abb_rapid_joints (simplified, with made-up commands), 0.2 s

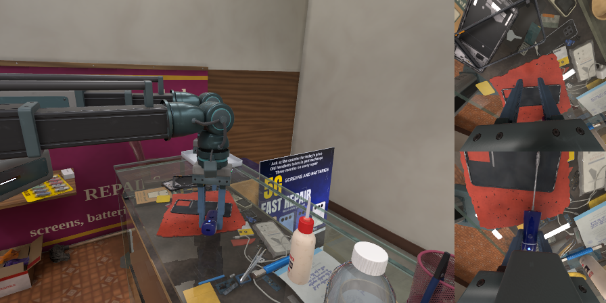R joints -41 134 176 -4 -93 -57, 591 275 40, 1 -9 -100, 99 13 0, 30. L joints 33 81 81 6 -93 -115, 524 455 40, 2 -11 -99, 99 14 0, 31. Torso joints 688. Camera 735 -211 378, -21 93 -31, 97 23 3
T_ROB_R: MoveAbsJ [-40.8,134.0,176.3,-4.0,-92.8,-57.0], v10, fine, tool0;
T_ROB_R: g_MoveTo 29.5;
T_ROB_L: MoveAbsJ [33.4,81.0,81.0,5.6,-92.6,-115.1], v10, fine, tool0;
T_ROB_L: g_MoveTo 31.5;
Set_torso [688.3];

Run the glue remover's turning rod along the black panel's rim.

T_ROB_R: MoveAbsJ [-40.9,134.1,176.5,-4.2,-92.9,-56.9], v10, fine, tool0;
T_ROB_R: g_MoveTo 23.0;
